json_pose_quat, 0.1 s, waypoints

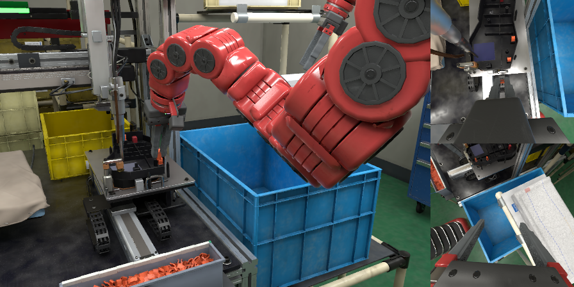R 683 -168 1198, 26 35 -90, 84 -54 3, 80. L 672 250 1021, 44 1 -90, 1 -100 -1, 9. Camera -104 489 1304, 85 -42 -31, -44 -90 0
{"right": {"position": [0.683, -0.168, 1.198], "rotation": [0.094, -0.854, -0.469, -0.203], "gripper": 0.080}, "left": {"position": [0.672, 0.250, 1.021], "rotation": [0.005, -0.974, -0.002, -0.226], "gripper": 0.009}}

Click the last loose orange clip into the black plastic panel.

{"left": {"position": [0.703, 0.274, 1.021], "rotation": [0.000, -0.973, -0.002, -0.233], "gripper": 0.000}}
